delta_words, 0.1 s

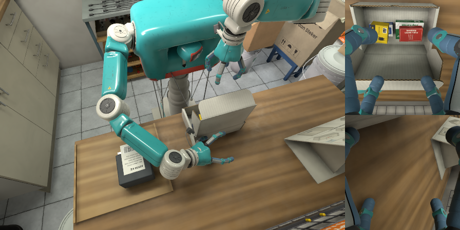R 150 618 231, 79 45 41, 57 -31 -76, 118, tips 0 -65 123, 66 0 123, 0 66 123, -65 0 124. L 156 414 424, 1 100 3, 46 -3 89, 76, tips 0 45 123, 44 0 123, 0 -44 123, -44 0 123. Base. Camera 1488, -3 85 53, 100 4 0

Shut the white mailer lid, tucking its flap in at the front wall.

R near 1 tipaway 0 close 1t500500500i500500500m500500499r500500500 L right 12 down 6 near 50 tipaway 3 tipleft 1 open 1t500500500i500500500m500500500r499500500 B500500500
